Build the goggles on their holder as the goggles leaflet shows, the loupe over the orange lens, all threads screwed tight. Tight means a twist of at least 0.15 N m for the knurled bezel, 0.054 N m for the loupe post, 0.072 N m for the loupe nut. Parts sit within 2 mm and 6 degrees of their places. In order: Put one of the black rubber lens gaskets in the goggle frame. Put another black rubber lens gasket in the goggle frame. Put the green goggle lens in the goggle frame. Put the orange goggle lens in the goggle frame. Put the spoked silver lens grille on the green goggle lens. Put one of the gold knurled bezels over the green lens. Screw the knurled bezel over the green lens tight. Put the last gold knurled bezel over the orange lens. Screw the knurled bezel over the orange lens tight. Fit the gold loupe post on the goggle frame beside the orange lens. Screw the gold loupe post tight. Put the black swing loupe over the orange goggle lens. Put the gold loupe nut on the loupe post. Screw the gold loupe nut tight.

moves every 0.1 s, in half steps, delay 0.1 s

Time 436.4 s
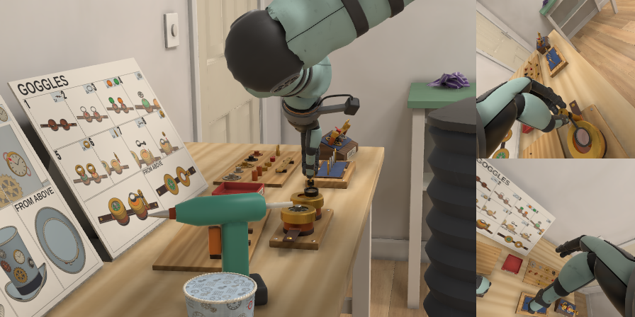C513 R532491559500600500419500558081t513490603i518589604m503590605e600427599 L528571542500600500491500400007t513473604i521452606m505453605e507513449

L502504499
L502504499
hold
hold
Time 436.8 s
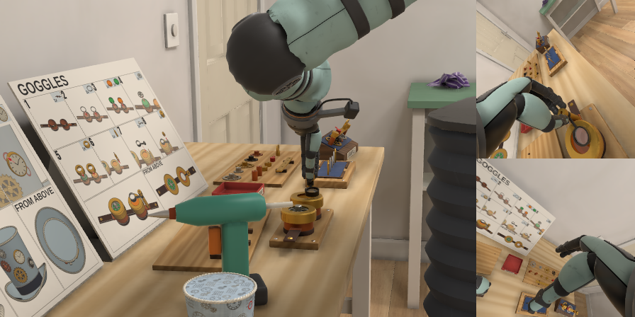C513 R532491559500600500419500558081t513490603i518589604m503590605e600427599 L528573542500600500491500400007t513473605i521453606m505453605e508514449

L506500498497544499500
L504500499497588499500
L498500501500602500500
L501498502500606500500
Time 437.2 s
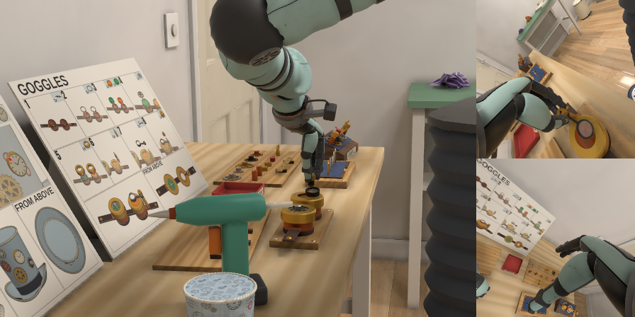C513 R532491559500600500419500558081t513490603i518589604m503590605e600427599 L528573542499600499442499418007t513473604i521452606m505454605e502504457

L504496501499610498500
L504496501499610498500
L504496501499610498500
L504498501500610500500
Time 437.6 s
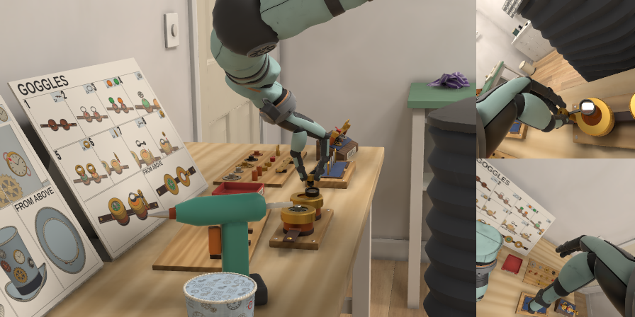C513 R532491559500600500419500558081t513490603i518589604m503590605e600427599 L529573542500600500403500477007t513473605i521452606m505454605e504505469

L503498501500608500500
L502496499498610501500t501492498i498506498m500501500
L504496499499610503500
L504498499501610502500
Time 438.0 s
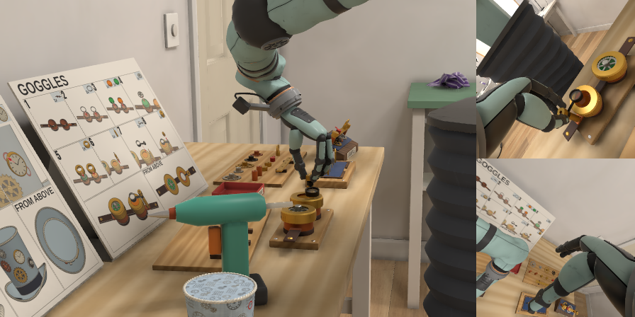C513 R532491559500600500419500558081t513490603i518589604m503590605e600427599 L529573542501600501418501557007t513473605i521452606m505453605e509504488

L502498499501608502500
L502496499499604503500t501494498i498505498
L502496499499570503500t500498499i499502499m500501499
L502496499499524503500t500501500i501500500m500499500
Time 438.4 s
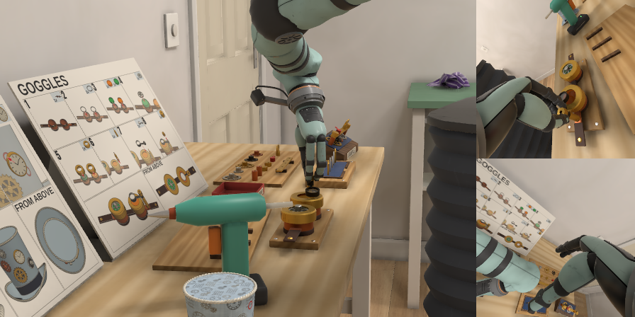C513 R532491559500600500419500558081t513490603i518589604m503590605e600427599 L529573542501600500484500599008t514472604i520451606m505453606e516503500

L502496499501466502500t500502500i500499500
L502496499500416500500t500502500i500499500m500498500
L500496500500396500500t500503500i499498500m500497500e477498467
L499496498500392500500t500504500i500495499m500494500
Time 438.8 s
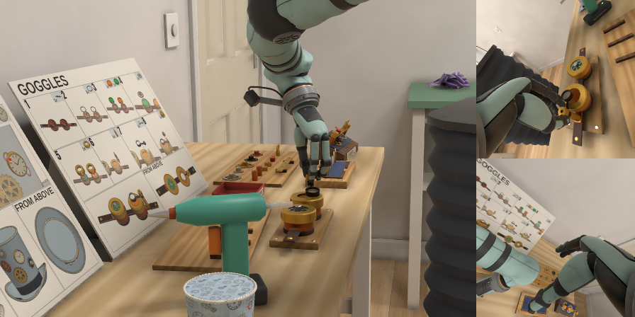C513 R532491559500600500419500558081t513490603i518589604m503590605e600427599 L529573542500600500438500579012t514475604i521449606m505451606e513502496

L501498497500390500500t499502500i500495499m500494500
L499498498502390499500t499500500i499497499
L499496498502392499500
L501498497502392499500e472506410
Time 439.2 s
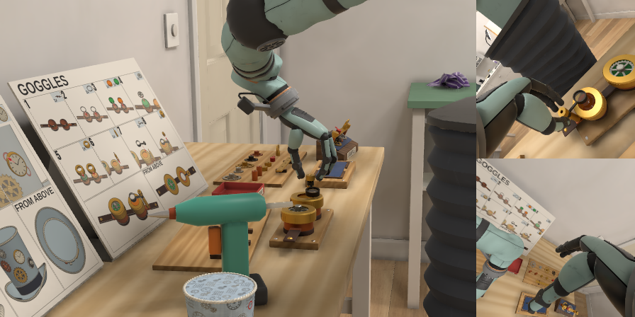C513 R532491559500600500419500558081t513490603i518589604m503590605e600427599 L529573542499600500400499507019t513477604i520445605m505445606e506505479

L501498497502390499500i500501500
L501498497502390499500
L499496498502392499500
L501496497502394499500
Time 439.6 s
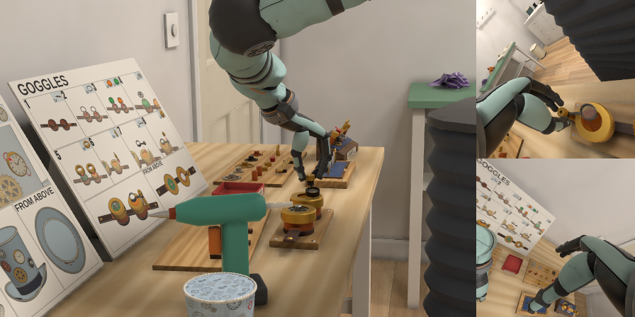C513 R532491559500600500419500558081t513490603i518589604m503590605e600427599 L528573542499600499428498431018t513476604i520446605m505445606e502503461

L506498498502400499500e506516446
L508496500504404499500e531562444
L503494501504426501500e531562459
L500494500504464501500
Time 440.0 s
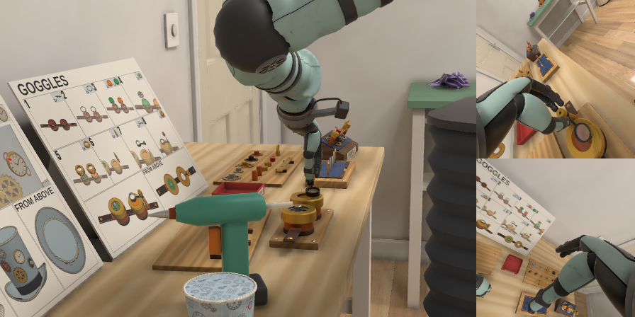C513 R532491559500600500419500558081t513490603i518589604m503590605e600427599 L529573542501600499483499402018t513476604i520446605m505445606e505508452

hold
L503498501501500502500
L503498501
hold
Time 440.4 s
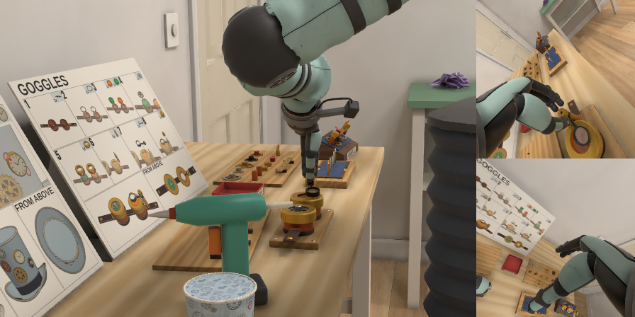C513 R532491559500600500419500558081t513490603i518589604m503590605e600427599 L528573542500600500491500400018t513476604i520446605m505445606e507512450

Le513520494
Le535554485
Le555574481
Le565580486
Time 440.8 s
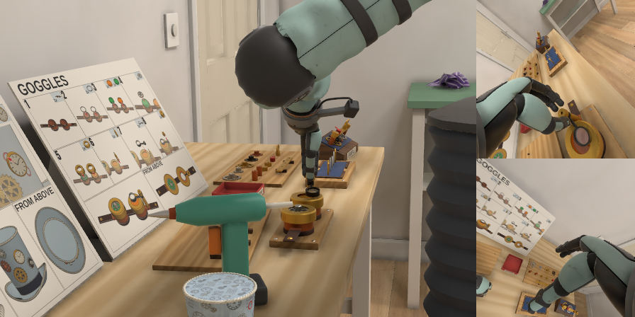C513 R532491559500600500419500558081t513490603i518589604m503590605e600427599 L529572542501600500491500400018t513476604i520446605m505445606e513522447

Le573578494
Le582578501
Le590572512
Le588562519
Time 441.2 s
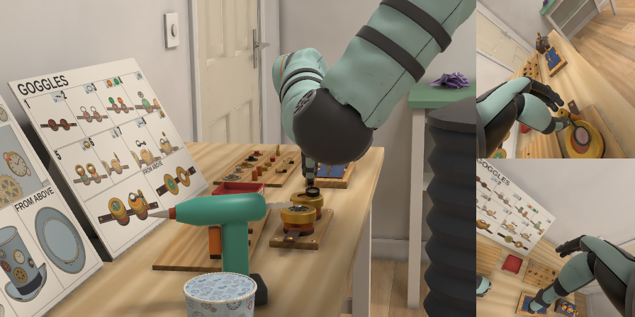C513 R532491559500600500419500558081t513490603i518589604m503590605e600427599 L529573542501600500491500400018t513476604i520446605m505445606e531539447

L502498499
Le519510507
hold
hold
